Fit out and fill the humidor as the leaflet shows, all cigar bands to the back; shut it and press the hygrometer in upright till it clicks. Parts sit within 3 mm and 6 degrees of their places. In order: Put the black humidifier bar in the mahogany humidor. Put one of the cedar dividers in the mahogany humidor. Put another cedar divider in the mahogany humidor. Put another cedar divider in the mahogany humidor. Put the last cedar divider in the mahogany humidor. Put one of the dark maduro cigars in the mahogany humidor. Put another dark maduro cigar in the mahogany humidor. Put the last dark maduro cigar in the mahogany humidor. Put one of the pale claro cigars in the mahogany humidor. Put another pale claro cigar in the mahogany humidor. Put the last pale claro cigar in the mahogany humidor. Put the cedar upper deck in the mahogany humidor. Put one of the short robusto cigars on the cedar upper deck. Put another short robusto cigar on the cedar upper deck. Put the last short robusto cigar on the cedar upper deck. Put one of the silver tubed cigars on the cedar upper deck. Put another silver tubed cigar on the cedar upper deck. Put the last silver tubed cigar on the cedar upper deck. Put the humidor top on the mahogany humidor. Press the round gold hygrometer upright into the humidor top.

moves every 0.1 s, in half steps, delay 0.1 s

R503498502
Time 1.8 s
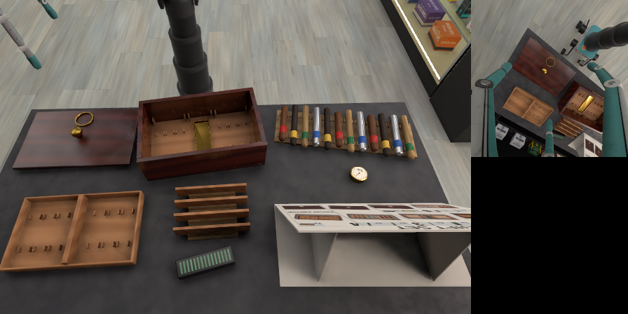C558 R383589384500600500599500514175t500404700i583548700m417548700e323503448

B502503504
B506512514
B511525527
B516538540
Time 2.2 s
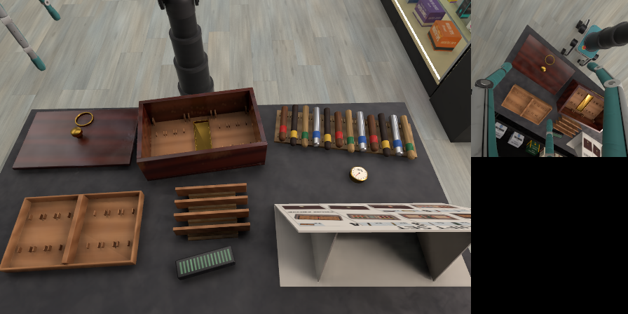C558 R387589381501600500599499516175t500404700i583548700m417548700e326503445

B520549552
B523557561
B525561566
B526561567
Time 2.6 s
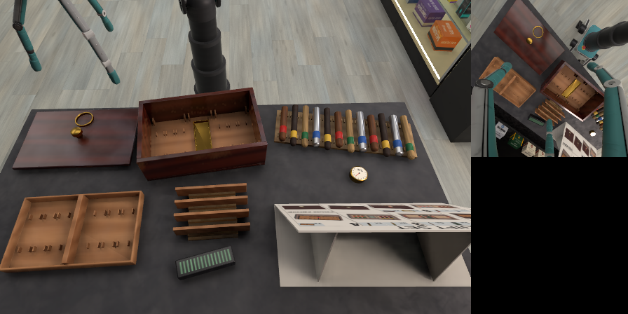C558 R428589369500600500595500531175t500404700i583548700m417548700e355501424

B525559566
R490498500 B523554561
B520546553
B516536541
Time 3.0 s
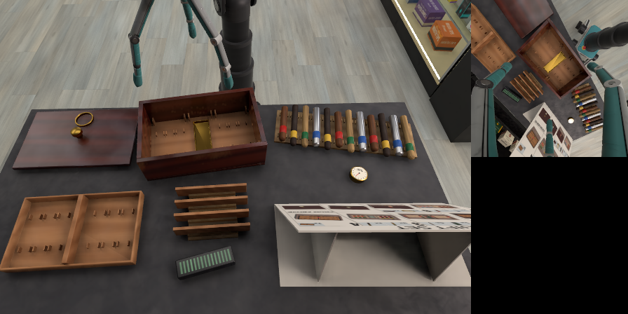C558 R477589362499600500588500548175t500404700i583548700m417548700e394502402

B511525528
B505513514
hold
hold
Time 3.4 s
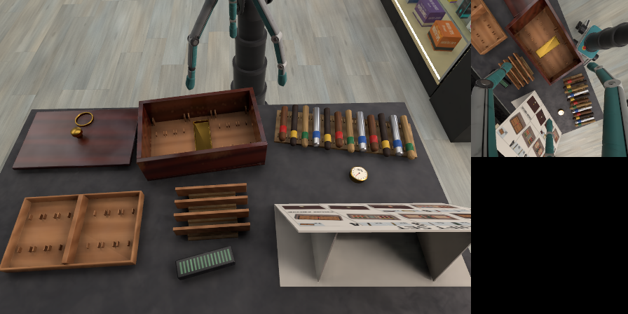C558 R496589361500600500585500553175t500404700i583548700m417548700e412504395

hold
hold
hold
hold
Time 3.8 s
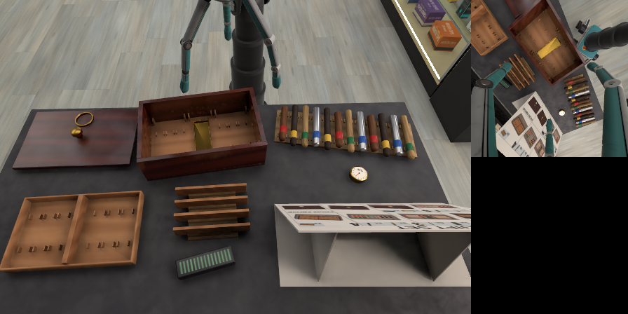C558 R493589360501600500585499553175t500404700i583548700m417548700e412504395

hold
hold
hold
hold
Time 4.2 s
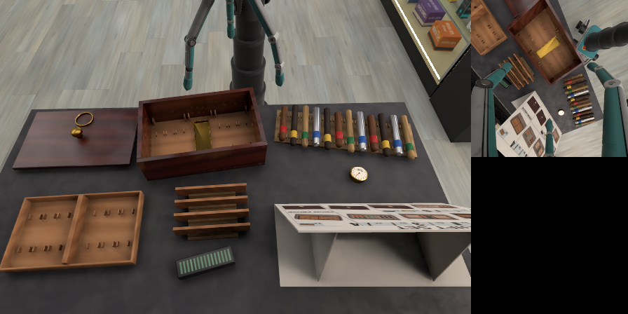C558 R494589361500600500585500553175t500404700i583548700m417548700e413503395

hold
R499496502
R494496498498498499500
R487494494498496499500
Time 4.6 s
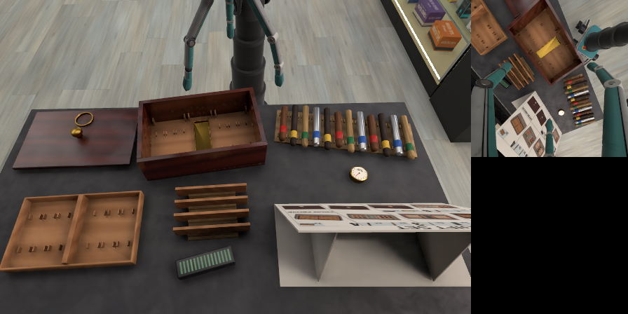C558 R494589361500600500584500554175t500404700i583548700m417548700e413503395

R481492489498492499500e478512511
R473488483496490499500e475512514
R466486479496488499500e470512518
R460486477494486498500e464520521
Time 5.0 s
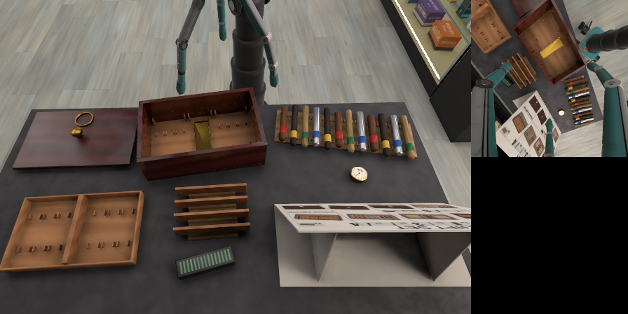C558 R491588358501600499582500557175t500404700i583548700m417548700e410504396

R453486472495482497500e460524523
R447486471495478497500e457528526
R443486470495476497500e456534525
R438490469495474497500e455540527
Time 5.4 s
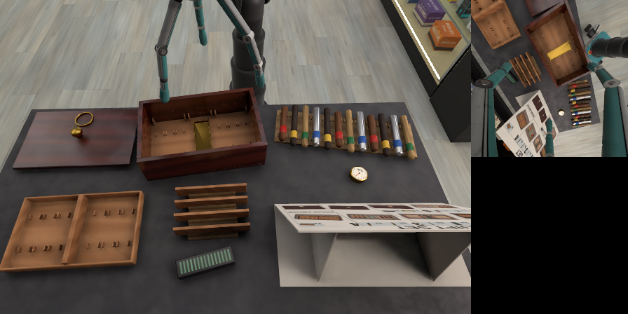C558 R483586353504600497576500566175t500404700i583548700m417548700e404507400

R436492470495472497500e453546526
R435496471495468497500e454550524
R436500473495464497500e455556522
R438506474495460497500e457560519
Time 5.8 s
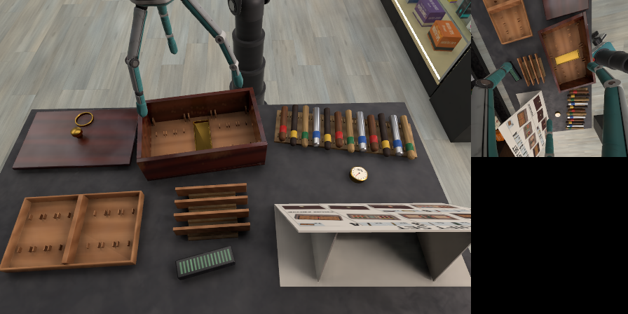C558 R471585347508600495561500579175t500404700i583548700m417548700e395516406

R441512476495456497500e463566515
R446518477496454495500e466570510
R453524480496450495500e472574505
R462528478496446495500e478574500
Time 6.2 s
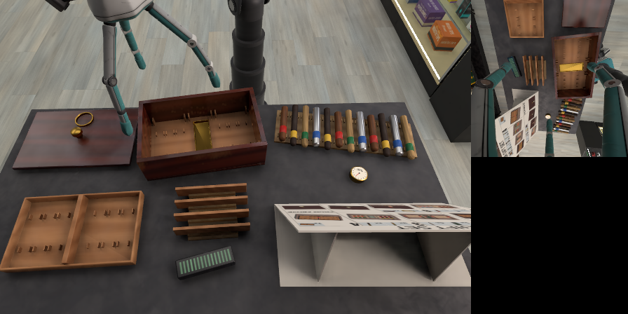C558 R462588343512599495542500591175t500404700i583548700m417548700e390524408

R470530479496442495500e486574492
R480532479495438497500e493572485
R490532479495436497500e499568480
R499534480493434495500e506566475
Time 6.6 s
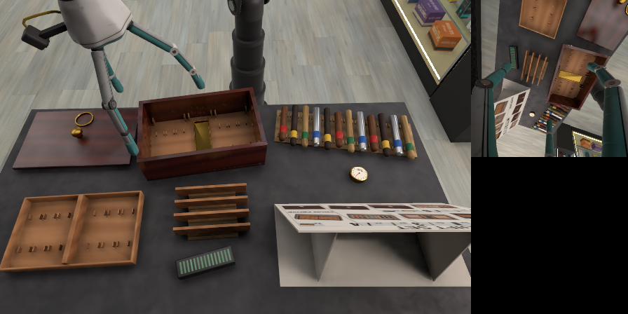C558 R457593339517599498509501600175t500404700i583548700m417548700e387536407

R510532478493432495500e512560469
R518528478492428497500e518554467
R525524478491428499500e525546461
R530520477491426499500e529542459
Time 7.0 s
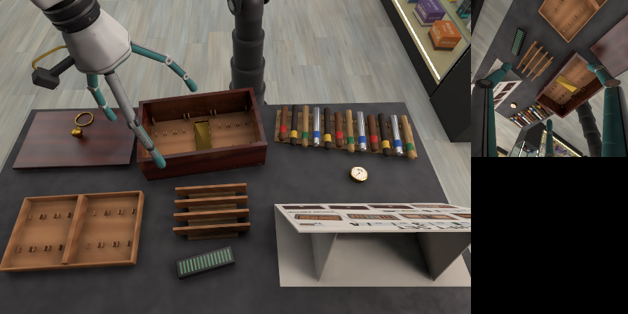C558 R459599335520598501469505595175t500404700i583548700m417548700e389547402

R533514477490428500500
R536508476489428502500
R538502477491430503500e541528451
R538496477489430505500e539504454
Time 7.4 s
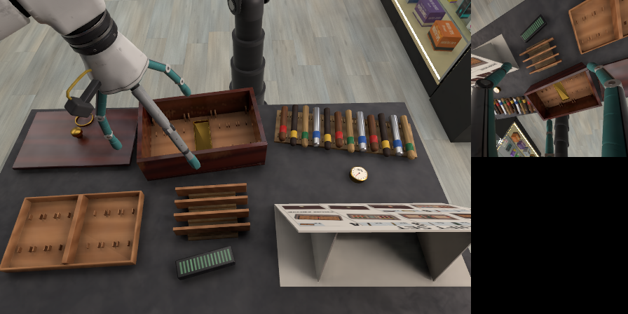C558 R464602331518598504433509574175t500404700i583548700m417548700e395555394

R538488477489432505500
R535484478488436506500
R532480478490440508500
R529478479492444509500
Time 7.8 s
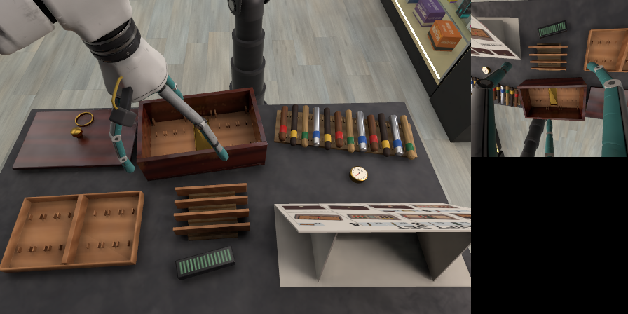C558 R470600326513599505408510538175t500404700i583548700m417548700e404556385

R525474481492448509500
R523474484492452509500e527470475
R519472487492458509500
R516472487492462509500
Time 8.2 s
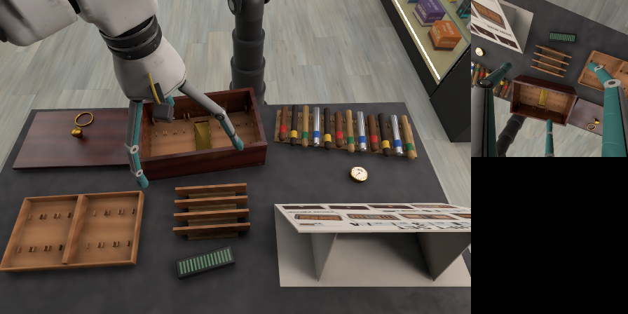C558 R474596322506600503401506510175t500404700i583548700m417548700e410554380

R512474489494468508500
R510478490495472507500
R507480493495478507500
R506482495497482505500
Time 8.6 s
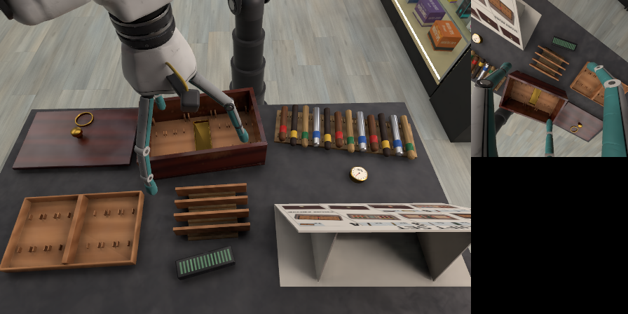C558 R475593320502600501400502492175t500404700i583548700m417548700e414552377

R504484498497488505500
hold
hold
hold
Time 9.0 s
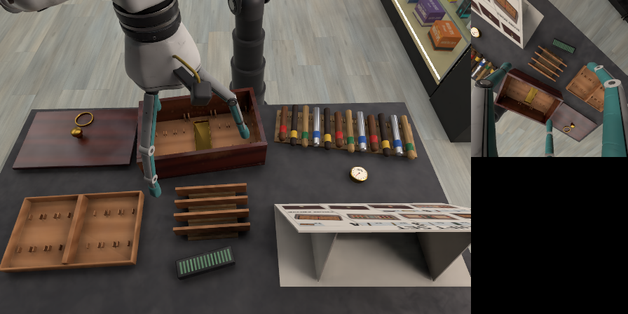C558 R475591319500600500401500487175t500404700i583548700m417548700e415551376

hold
hold
R502496504
R504494508
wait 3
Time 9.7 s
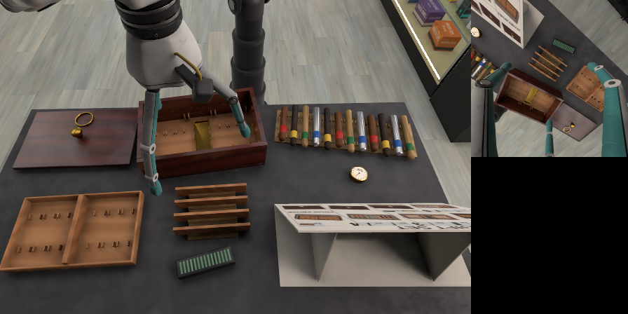C558 R476591319500600500401500487175t500404700i583548700m417548700e416551376

hold
R501508498500506500500t500501501i498499501m502499501
R500522493500514500500t500510503i488493504m512493504
R500544483500530500500t500502500i498499500m502499500
R501562474500542500500t500505499i497498499m503498499
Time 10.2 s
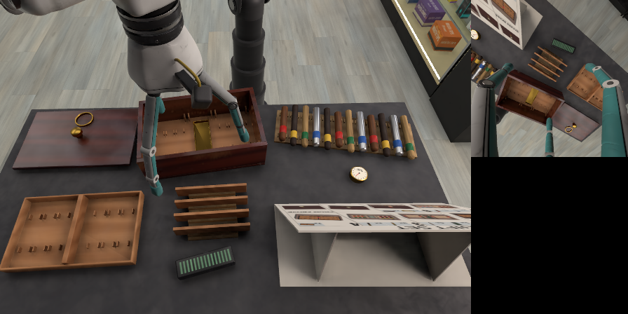C558 R476593318500600500400500491166t500409702i577544702m423544702e416552376

R501574467500552500500t500506498i496498497m504498497
R502580462500554500500t500510499i493496499m508496499
R502582462498556499500t500511499i491495499m509495499
R502584462498556499500t500511500i490494500m510494500
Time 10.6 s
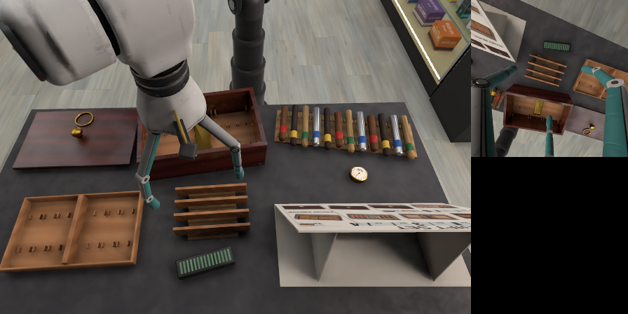C558 R476608311500600501403500524149t500419699i570541700m430541700e417556375

R502584462498558499500t500512500i490494500m510494500
R502586462500560500500t500513500i490494500m510494500
R501592460499564502500t500512500i490494500m510494500
R500600454499568502500t500512500i490494500m510494500
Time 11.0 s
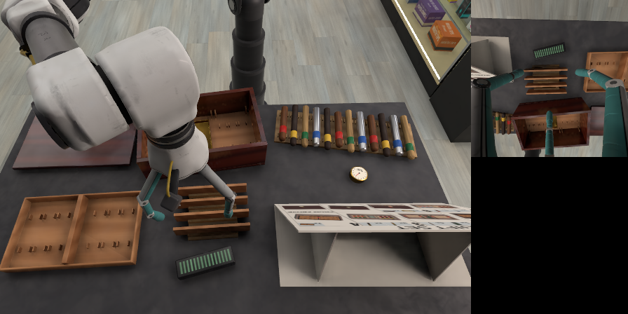C558 R476623304500600501417500556118t500436699i557533699m443533699e421561373

R502606452497570500500t500511500i489494500m510494500
R501608450498572499500t500510500i488493500m512493500
R503608451497572500500t500524497i470483496m530483496
R502602452497570500500t500503500i499499500m502499500
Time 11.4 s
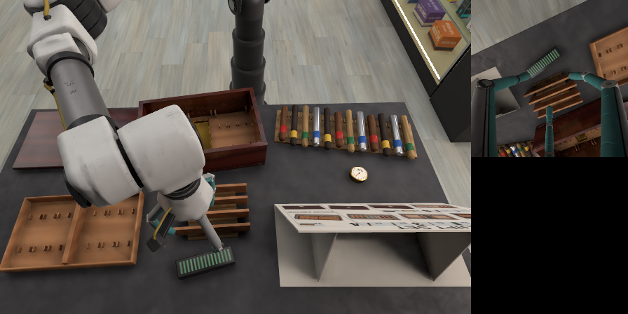C558 R476639297500600501442499582090t500448699i544525699m456525699e425565371

R502586462497558500500t500502501i502501501m498501501
R501562474497544500500t500498502i506503502m494503502
R499532487t500501500i500501500m499500500
R501512496497512500500i499500500
